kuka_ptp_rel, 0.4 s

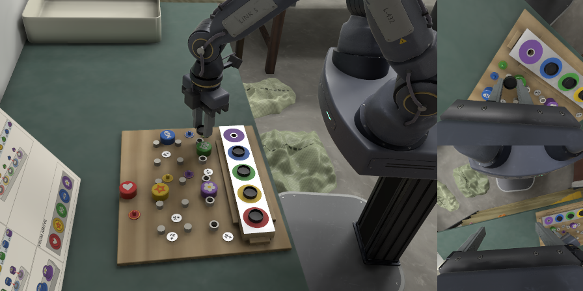R joints -14 7 28 107 -18 81 46, 312 -85 306, 0 0 -100, 0 100 0, 110. L joints -19 44 -16 96 -13 43 56, 496 151 63, 1 0 -100, -64 77 -1, 29. Torso joints 528. Base. Camera 491 890 679, -4 -74 -67, -100 -2 7

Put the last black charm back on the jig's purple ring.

R: PTP_REL {A1 0.02, A2 0.08, A3 -0.02, A4 -0.06, A5 -0.03, A6 0.00, A7 -0.02}
L: PTP_REL {A1 -4.97, A2 -6.02, A3 -0.73, A4 13.83, A5 -3.42, A6 -6.31, A7 0.38}
L: GRIP(25.4)
